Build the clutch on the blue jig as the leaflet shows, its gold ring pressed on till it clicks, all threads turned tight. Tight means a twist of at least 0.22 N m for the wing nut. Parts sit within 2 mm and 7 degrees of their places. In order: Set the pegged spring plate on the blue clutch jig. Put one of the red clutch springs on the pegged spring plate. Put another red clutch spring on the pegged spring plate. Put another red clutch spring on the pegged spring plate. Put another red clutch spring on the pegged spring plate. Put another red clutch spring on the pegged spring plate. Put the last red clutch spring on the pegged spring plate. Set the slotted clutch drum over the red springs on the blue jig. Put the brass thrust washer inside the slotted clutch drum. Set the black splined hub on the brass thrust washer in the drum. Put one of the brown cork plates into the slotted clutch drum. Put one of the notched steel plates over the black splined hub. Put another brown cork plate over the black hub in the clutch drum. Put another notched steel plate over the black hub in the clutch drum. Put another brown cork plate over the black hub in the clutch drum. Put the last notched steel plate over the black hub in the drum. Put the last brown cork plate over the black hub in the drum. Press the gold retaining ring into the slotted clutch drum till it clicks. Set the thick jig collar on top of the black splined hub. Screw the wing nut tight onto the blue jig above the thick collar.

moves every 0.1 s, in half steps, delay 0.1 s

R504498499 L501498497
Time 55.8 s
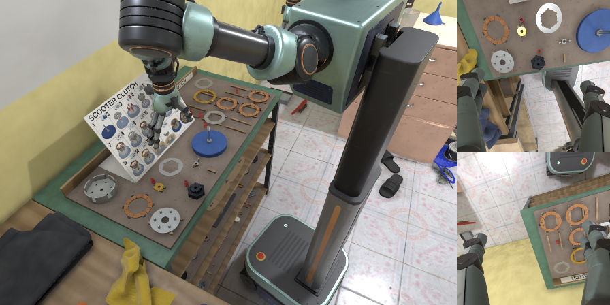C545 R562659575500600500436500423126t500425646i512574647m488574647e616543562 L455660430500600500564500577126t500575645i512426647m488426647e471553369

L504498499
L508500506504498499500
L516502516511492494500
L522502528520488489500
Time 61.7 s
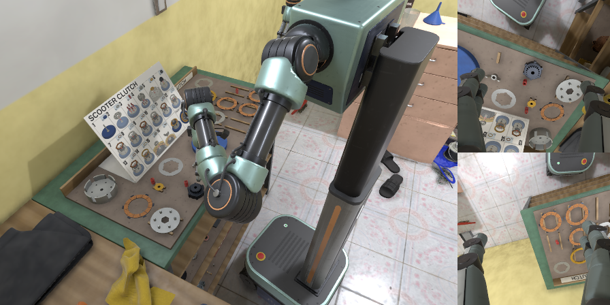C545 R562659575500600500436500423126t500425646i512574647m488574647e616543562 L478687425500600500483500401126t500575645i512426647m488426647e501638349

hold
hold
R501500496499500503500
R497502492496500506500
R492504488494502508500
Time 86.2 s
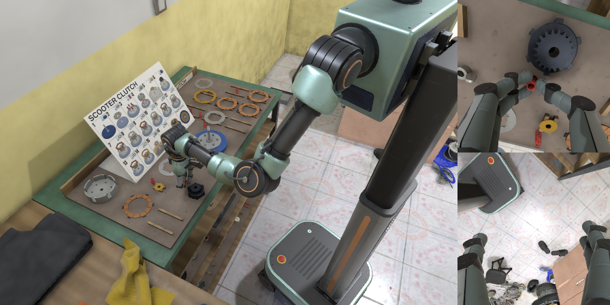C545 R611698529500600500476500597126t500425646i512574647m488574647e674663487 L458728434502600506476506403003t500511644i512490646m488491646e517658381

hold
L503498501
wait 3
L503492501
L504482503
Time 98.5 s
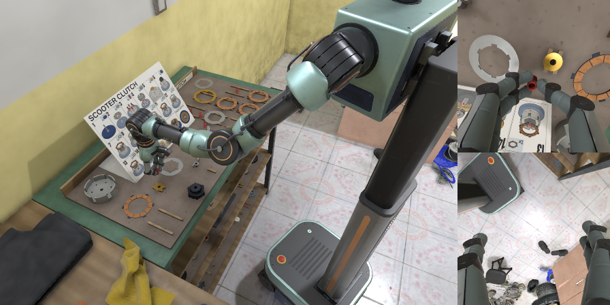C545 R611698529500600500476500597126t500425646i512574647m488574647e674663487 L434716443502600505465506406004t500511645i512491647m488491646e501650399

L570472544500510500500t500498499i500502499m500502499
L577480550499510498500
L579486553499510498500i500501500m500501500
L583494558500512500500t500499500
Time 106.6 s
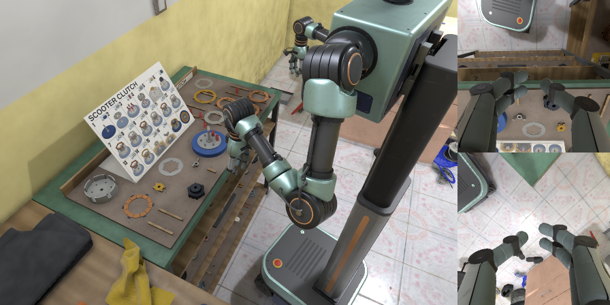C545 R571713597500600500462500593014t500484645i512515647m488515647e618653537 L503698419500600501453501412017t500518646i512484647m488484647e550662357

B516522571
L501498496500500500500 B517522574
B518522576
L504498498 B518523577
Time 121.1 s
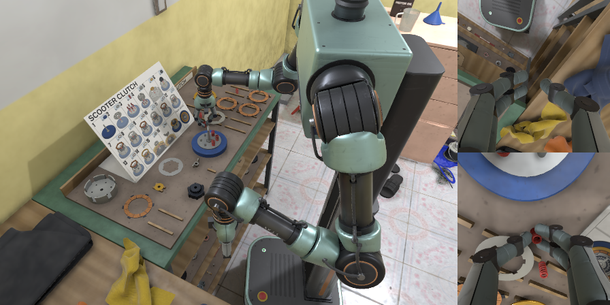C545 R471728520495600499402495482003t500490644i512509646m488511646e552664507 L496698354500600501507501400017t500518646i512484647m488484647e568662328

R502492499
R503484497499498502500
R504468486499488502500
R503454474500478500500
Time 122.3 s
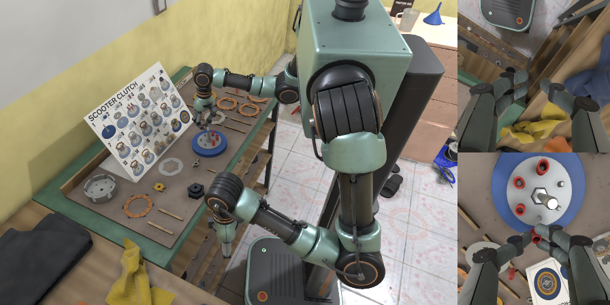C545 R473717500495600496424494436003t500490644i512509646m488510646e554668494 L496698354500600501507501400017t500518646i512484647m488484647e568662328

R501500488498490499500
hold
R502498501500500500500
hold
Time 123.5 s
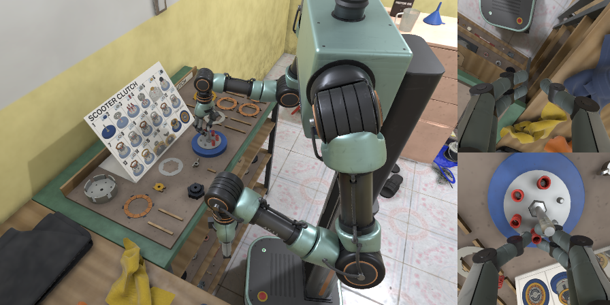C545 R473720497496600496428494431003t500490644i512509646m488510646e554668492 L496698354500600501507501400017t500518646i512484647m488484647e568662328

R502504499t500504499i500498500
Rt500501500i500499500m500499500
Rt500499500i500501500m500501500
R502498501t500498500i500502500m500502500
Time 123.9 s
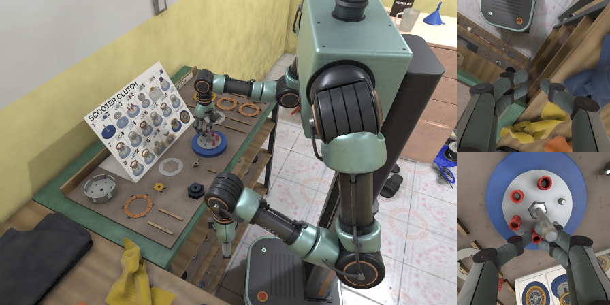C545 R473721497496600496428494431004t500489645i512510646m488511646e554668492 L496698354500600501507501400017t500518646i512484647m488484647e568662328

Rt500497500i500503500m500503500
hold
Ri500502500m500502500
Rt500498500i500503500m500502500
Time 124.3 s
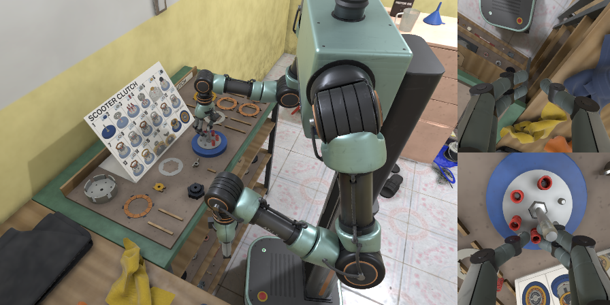C545 R473721497496600496428494431011t500486645i512513646m488514646e554668492 L496698354500600501507501400017t500518646i512484647m488484647e568662328

Rt500497500
hold
Rt500498501m500501501
R502498501
Ri500501500
hold
R502492501
R501484502
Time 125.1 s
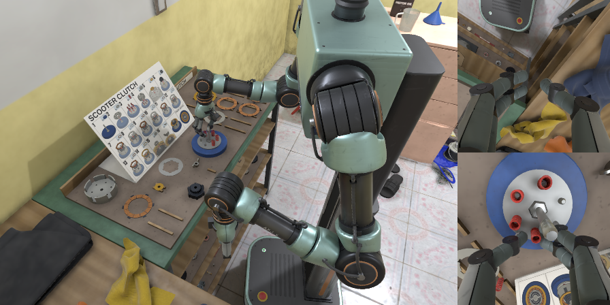C545 R473721497496600496428494431016t500483646i512516646m488516647e554668492 L496698354500600501507501400017t500518646i512484647m488484647e568662328

R496472507499502502500
R489464518501506502500t500501499m500499499
R486470536502508501500t500501500i500499501m500499500
R485482554502510501500i500499500
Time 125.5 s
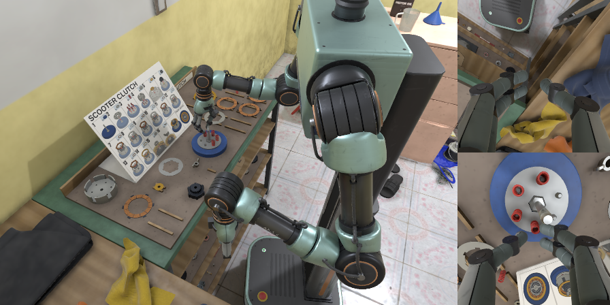C545 R471715500495600497426494433015t500483645i512516646m488515646e552667497 L496698354500600501507501400017t500518646i512484647m488484647e568662328

R485496571503512503500i500499500
R484506581503512503500
R485514585503512503500
R487516586503512503500
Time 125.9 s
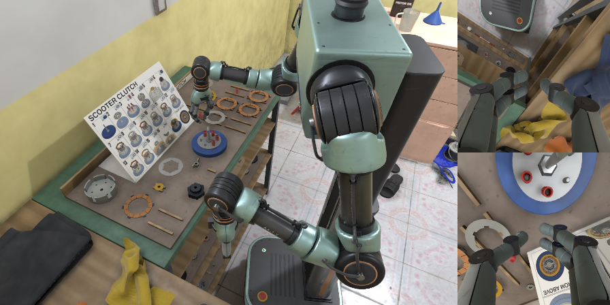C545 R468715516493600499421494439014t500484646i512515647m488515647e550662508 L496698354500600501507501400017t500518646i512484647m488484647e568662328

R489518578503512503500
R491518570503510503500
R494516552503508503500
R496512536
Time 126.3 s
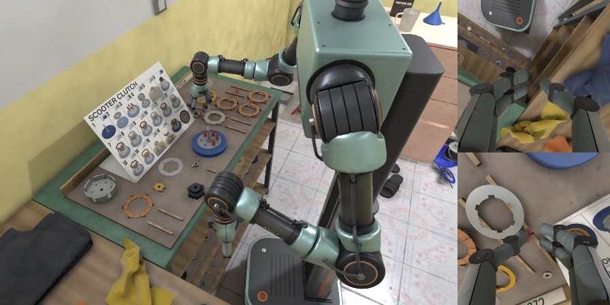C545 R465720533492600502416494446014t500484646i512515647m488515647e548658515 L496698355500600501507501400017t500518646i512484647m488484647e568662328

R499504518502502501500
hold
hold
hold
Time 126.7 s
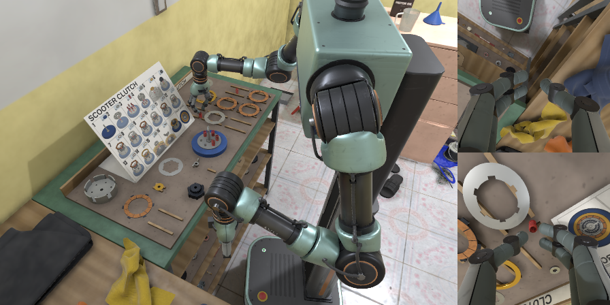C545 R465721536492600503415494447014t500484646i512515647m488515647e547658516 L496698354500600501507501400017t500518646i512484647m488484647e568662328

hold
hold
R502504499500498500500
R502508501500494500500
R502508501500492500500
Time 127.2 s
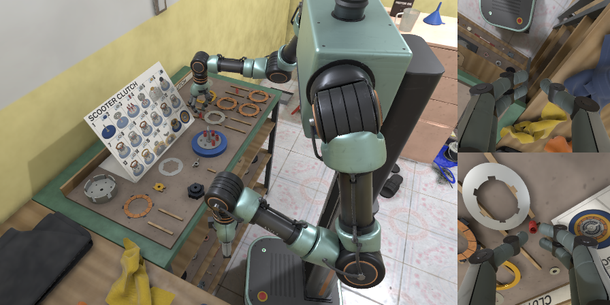C545 R465722536492600503417494445014t500484646i512515647m488515647e547658516 L496698355500600501507501400017t500518646i512484647m488484647e568662328

R504510501500494500500
R504520501499496502500
R502530501
R500524500500500500500
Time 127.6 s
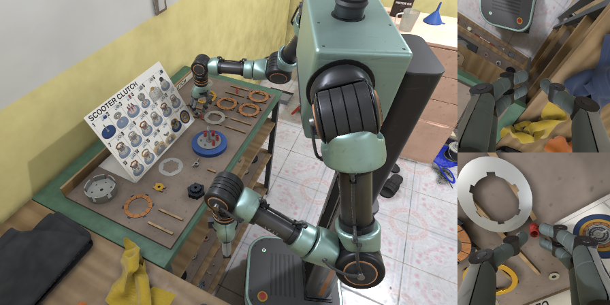C545 R465726537491600502419494442014t500484646i512515647m488515647e547658515 L496698355500600501507501400017t500518646i512484647m488484647e568662328

R500510500
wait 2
Rt500501500m500499500
Rt500505499i500497499m500496499
Rt500504500i500497500m500496500
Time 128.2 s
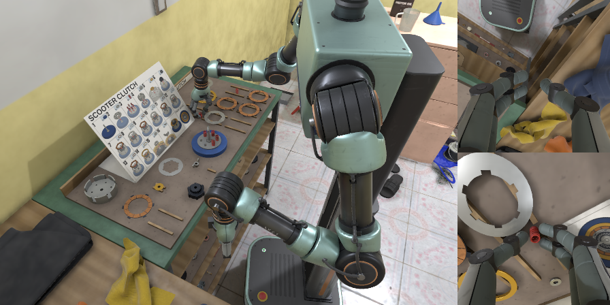C545 R465728537491600502418494442013t500484646i512515647m488514647e546659514 L496698355500600501507501400017t500518646i512484647m488484647e568662328

Rt500502499i500498499m500498499
Rt500504498i500496499m500496499
Rt500507497i500494498m500494498
hold
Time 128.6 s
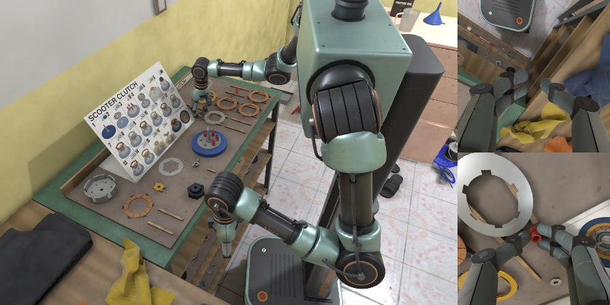C545 R465728537491600502418494442006t500489644i512512646m488510646e546659514 L496698354500600501507501400017t500518646i512484647m488484647e568662328

hold
hold
R501494498i500495499m500499500
R501484496500502500500
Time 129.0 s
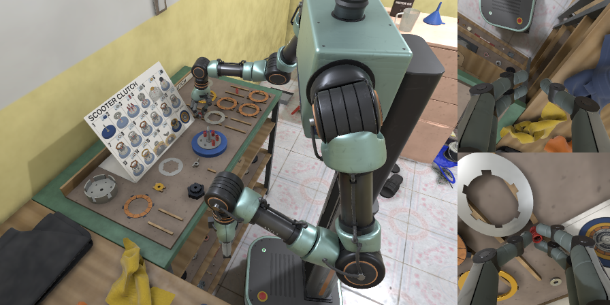C545 R465728537491600502418494442002t500490644i512511646m488508645e546659514 L496698355500600501507501400017t500518646i512484647m488484647e568662328

R499464487500508500500
R497450474500518500500
R494450459500526500500
R493456448500530500500
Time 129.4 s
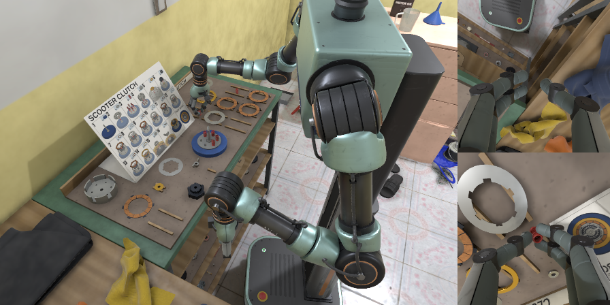C545 R464721534491600503415494448002t500490644i512511646m488508646e547659515 L496698355500600501507501400017t500518646i512484647m488484647e568662328

R491466440500534500500i500494498m500498499
R492472431500536500500
R491478425500538500500
R494484424500538500500
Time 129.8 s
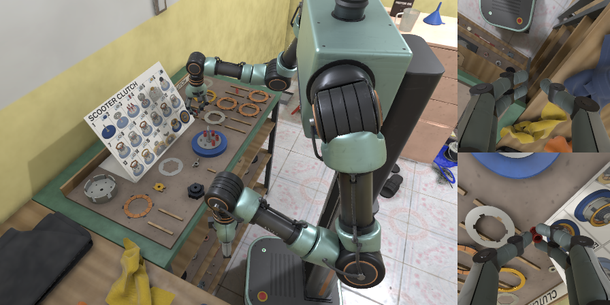C545 R462713519492600505404494474002t500490644i512511646m488508645e544663504 L496698354500600501507501400017t500518646i512484647m488484647e568662328

R496490424500538500500
R499496425500538500500
R503500428500536500500
R508504434498536499500
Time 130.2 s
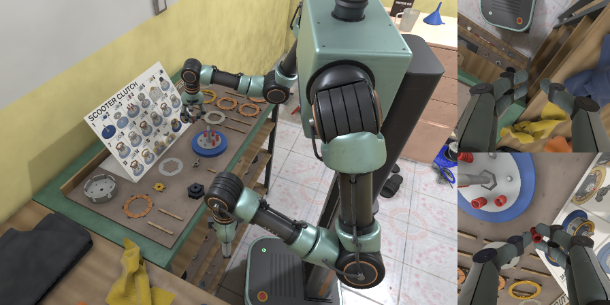C545 R461712503494600508400494503002t500490644i512511646m488508645e542666488 L496698354500600501507501400017t500518646i512484647m488484647e568662328

R513508443500536500500
R519512451500536500500
R524514465500534500500
R529514479500530500500
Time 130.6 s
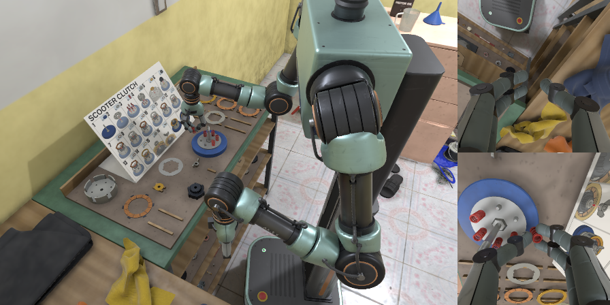C545 R463714492496600508404494527002t500490644i512511646m488508645e543668479 L496698354500600501507501400017t500518646i512484647m488484647e568662328

R530514487500522500500
R524510496500514500500
R515506500
R506500502500502500500
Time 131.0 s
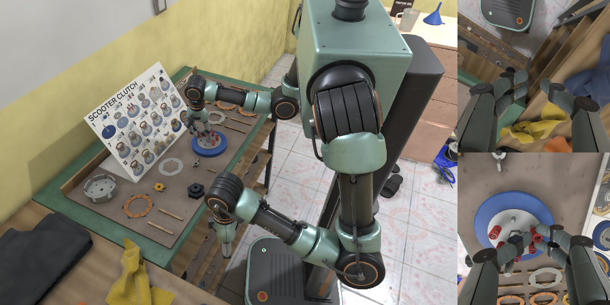C545 R469717489498600509410494544002t500490644i512511646m488508645e548669475 L496698354500600501507501400017t500518646i512484647m488484647e568662328

Rt500504499i500494497
hold
hold
R506500502
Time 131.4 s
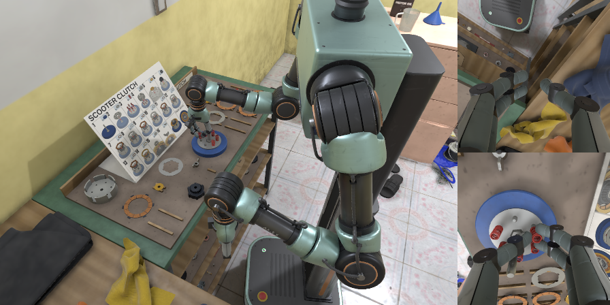C545 R469717489498600509411494544002t500490644i512510646m488508645e548669475 L496698354500600501507501400017t500518646i512484647m488484647e568662328

R508504502
R506508500
R502510499
R502508501
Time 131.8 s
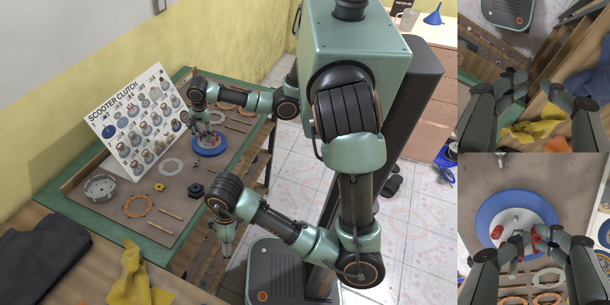C545 R470718489498600509411494544002t500490645i512510646m488508645e549669475 L496698354500600501507501400017t500518646i512484647m488484647e568662328

R502506501
R502504501
R502502501i500496498m500499500
Rt500501499i500499499m500499500
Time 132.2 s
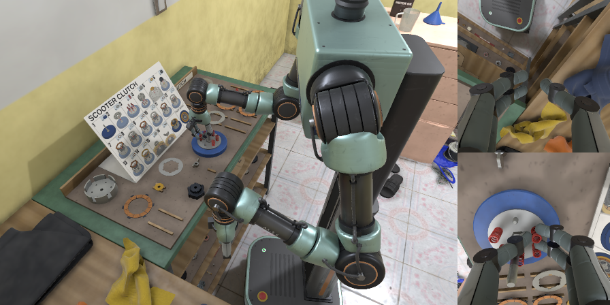C545 R469720489498600509411494544002t500490645i512510645m488507645e549669475 L496698354500600501507501400017t500518646i512484647m488484647e568662328

Rt500499500i500501500m500501500
Rt500498500i500502500m500502500
Rt500497500i500503500m500504500
Rt500497500i500503500m500504500
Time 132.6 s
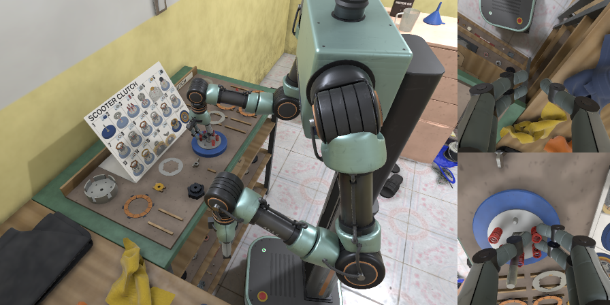C545 R470720489498600509411494544005t500488645i512512646m488509645e550669475 L496698354500600501507501400017t500518646i512484647m488484647e568662328

hold
Rm500503500
Rt500499500i500501500
Rt500499500i500499500m500502500
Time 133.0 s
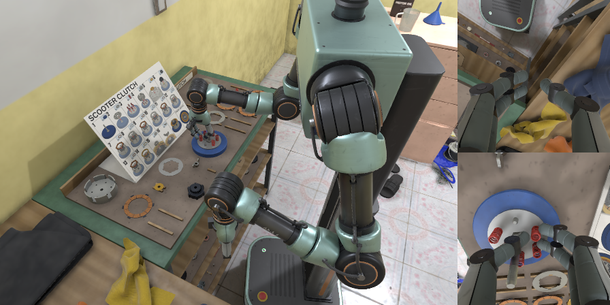C545 R470720489498600509411494544011t500486645i512515646m488512645e550669475 L496698354500600501507501400017t500518646i512484647m488484647e568662328

Rt500498501i500500501m500502501
Rm500502501
Ri500501501m500502501
Rt500499500i500501500
R502494501
R500486500
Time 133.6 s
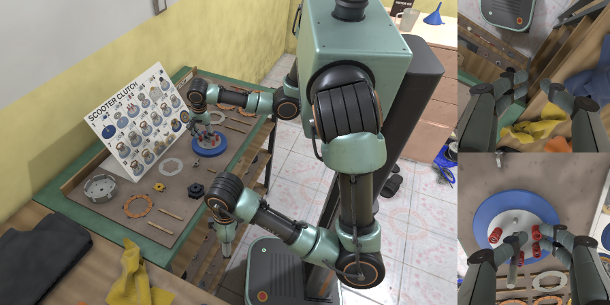C545 R470720489498600509411494544015t500484645i512516647m488515646e549669475 L496698354500600501507501400017t500518646i512484647m488484647e568662328

R491472502500502500500m500501500
R484460506500504500500t500501500i500499500m500499500
R484456521499506502500m500499500
R490458537498508501500
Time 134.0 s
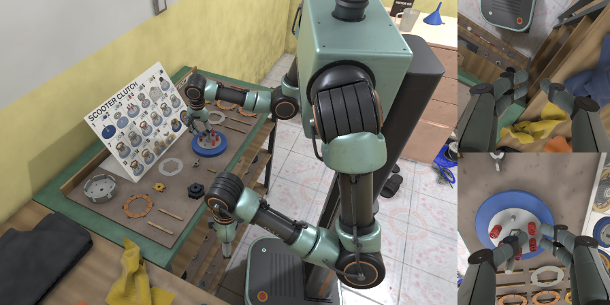C545 R467713490498600509411494546015t500484645i512516646m488515646e546668477 L496698354500600501507501400017t500518646i512484647m488484647e568662328

R501468556498508499500
R512476572498508499500
R522484587498510501500
R531492593498510501500
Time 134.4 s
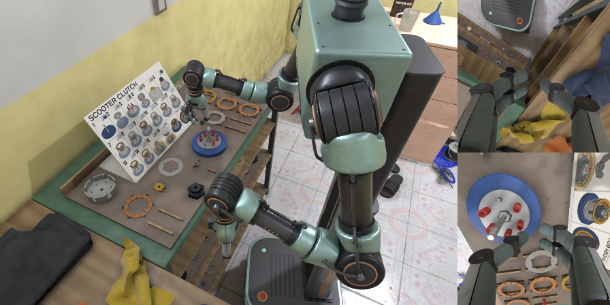C545 R467707503498600508415494552014t500484645i512515646m488514646e547666494 L496698354500600501507501400017t500518646i512484647m488484647e568662328

R536498597498510501500
R542502598498510501500
R544506599499512502500
R544510597499512502500m500501500
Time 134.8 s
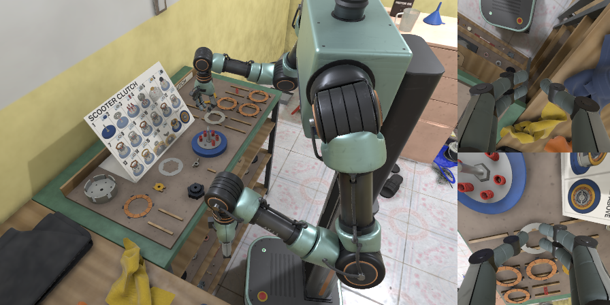C545 R476707524498600507419494558014t500484645i512515646m488514646e557659518 L496698355500600501507501400017t500518646i512484647m488484647e568662328

R547514595498510501500
R549516596498510501500
R549516594498510501500
R550518592499510502500
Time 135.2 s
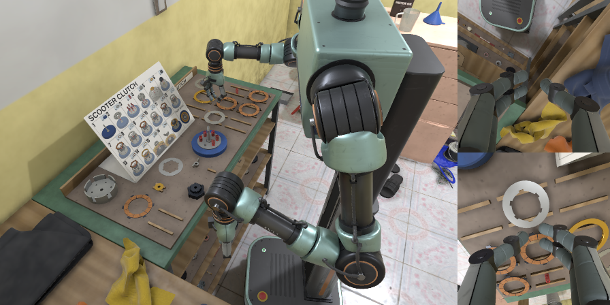C545 R486711545497600505424494565014t500484645i512515646m488515646e567645535 L496698355500600501507501400017t500518646i512484647m488484647e568662328

R552520593499510502500
R550520590499508502500
R549520588499506502500
R548520583499506502500
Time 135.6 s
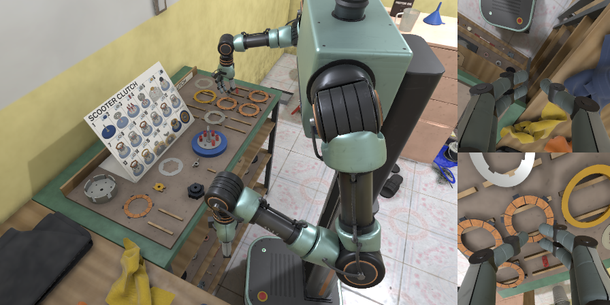C545 R497716566496600505429494570014t500484645i512515646m488515646e573633544 L496698355500600501507501400017t500518646i512484647m488484647e568662328

R544518574500506500500
R539516564500506500500
R527510545
R518506532
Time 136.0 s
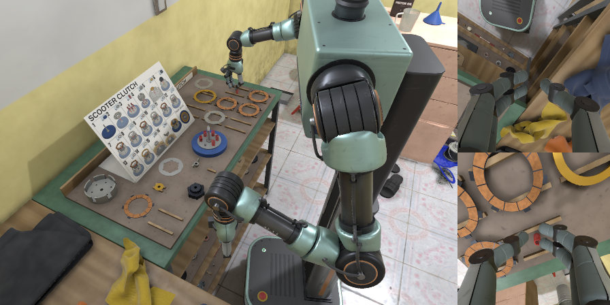C545 R506720581496600504432495573014t500484645i512515646m488515646e573630546 L496698355500600501507501400017t500518646i512484647m488484647e568662328

R510502515
hold
hold
hold
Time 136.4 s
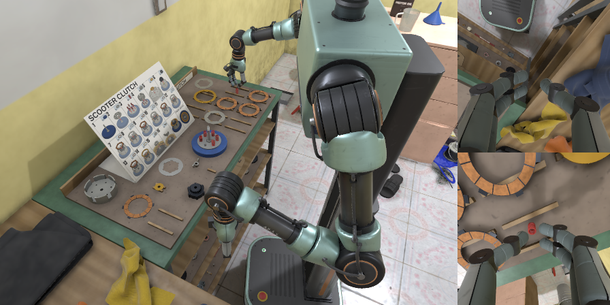C545 R507721585496600504432494573014t500484645i512515646m488515646e572630546 L496698355500600501507501400017t500518646i512484647m488484647e568662328

hold
hold
R501496496
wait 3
R504502499
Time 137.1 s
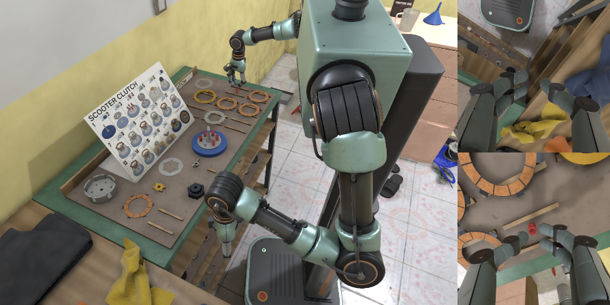C545 R507721584496600504432494573014t500484645i512515646m488515646e573630546 L496698355500600501507501400017t500518646i512484647m488484647e568663328

R507506498
R507508498
R506510500
R504520499
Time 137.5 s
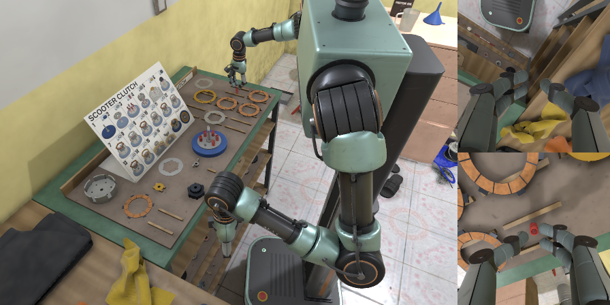C545 R508723584496600504432494573014t500484645i512515646m488515646e573631545 L496698355500600501507501400017t500518646i512484647m488484647e568662328

R502530499
R501522498
R501508498
R501500496
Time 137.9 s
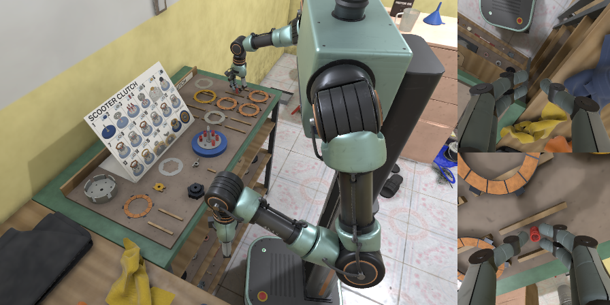C545 R508728585496600504432494573014t500484645i512515646m488515646e571636542 L496698355500600501507501400017t500518646i512484647m488484647e568663328

R503498497
hold
Rt500504500i500496500m500496500
Ri500495500
